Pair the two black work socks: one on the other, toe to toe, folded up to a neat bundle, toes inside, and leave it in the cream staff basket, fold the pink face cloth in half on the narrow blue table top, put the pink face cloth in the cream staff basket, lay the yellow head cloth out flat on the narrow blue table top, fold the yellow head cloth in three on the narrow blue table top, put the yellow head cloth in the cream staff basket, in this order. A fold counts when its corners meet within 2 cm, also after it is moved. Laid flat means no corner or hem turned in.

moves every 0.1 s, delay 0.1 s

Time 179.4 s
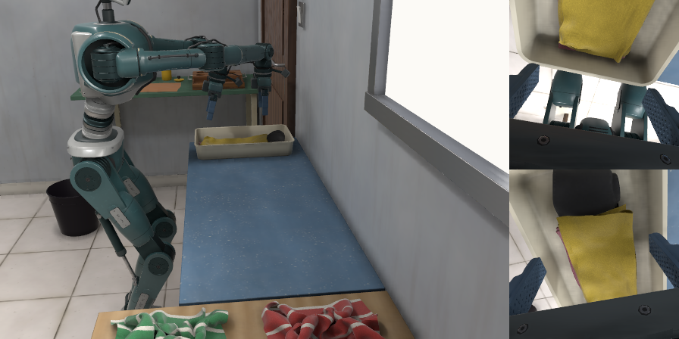C521 R506618702500600500510500401110e464559640 L453621698474597498510500400110e441569770

L497512500500502495500
L495523500499503491481
L493530501499504488500
L492532501499504488500e493510507
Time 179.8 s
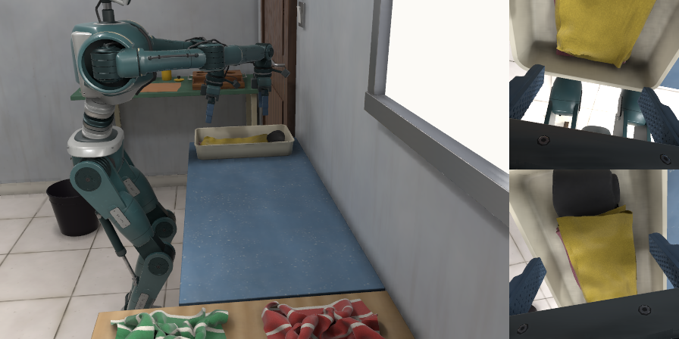C521 R506618702500600500510500401110e464559640 L452626698481598498508499400095e440571771

L493532501499504489500
L494532500499504491500
L495532500499503493500
L496532501499501496500
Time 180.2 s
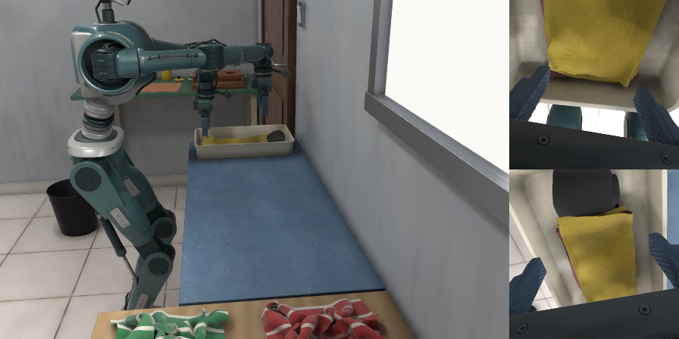C521 R506618702500600500510500401110e464559640 L449639698496600497502497400090e437576773

L498528501
L499523500
L500514499
L499504500
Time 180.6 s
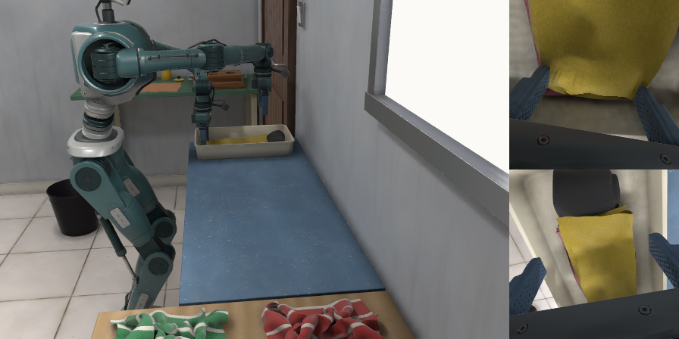C521 R506618702500600500510500401110e464559640 L448651698500600496501496400090e435583773

L500489500
L500476500500500500503
L502462500500499502500e506479501
L504454500500498505510e507474502
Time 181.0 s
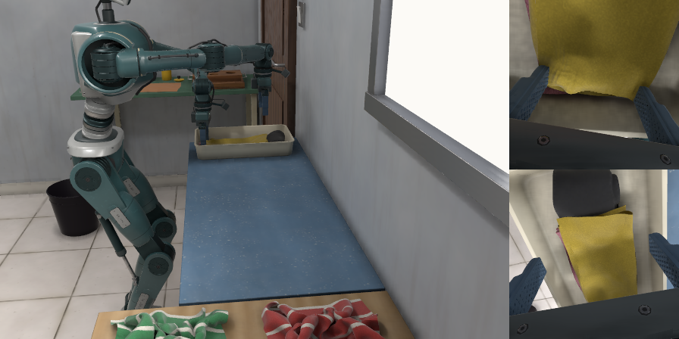C521 R506618702500600500510500401110e464559640 L448647698500600496501496400093e435581773

L507453499501497510500
L509457499502495514509
L510464499502495515500
L509472499501495514500
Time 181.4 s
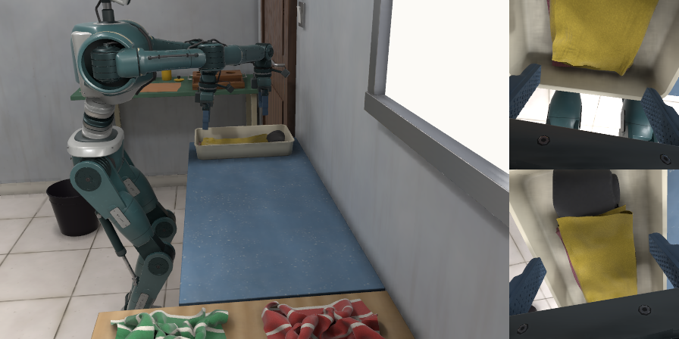C521 R506618702500600500510500401110e464558640 L450628698487599497506498400110e439571772

L506485500501497509500
L502495500
L500500500
hold
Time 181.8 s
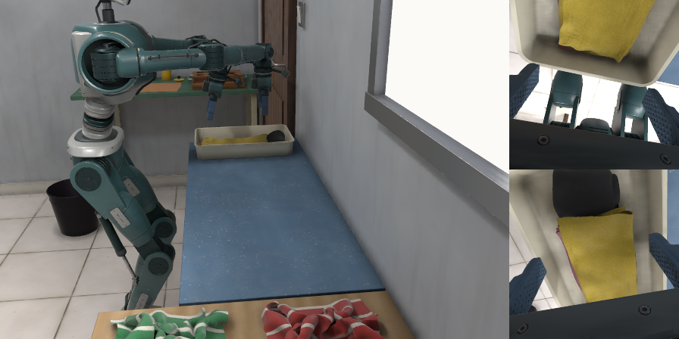C521 R506618702500600500510500401110e464558640 L453621698474597498510500401110e441569770

hold
hold
hold
hold
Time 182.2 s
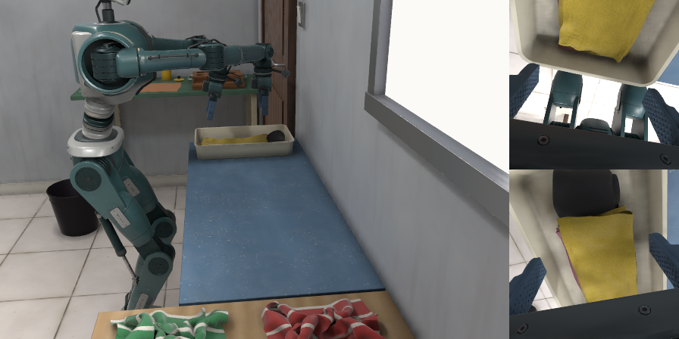C521 R506618702500600500510500401110e464558640 L453621698474597498510501400110e441569770

hold
hold
hold
hold
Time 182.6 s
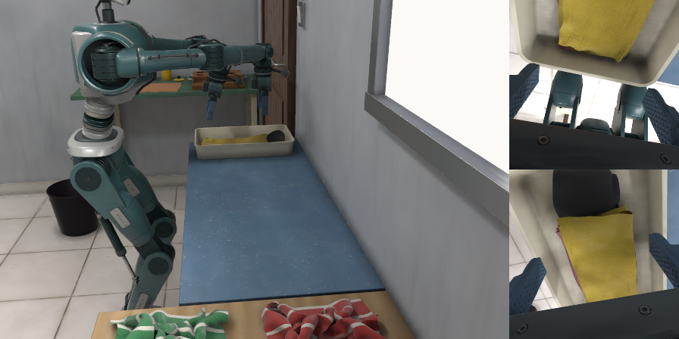C521 R506618702500600500510500401110e464558640 L453621698474597498510500400110e441569770

done
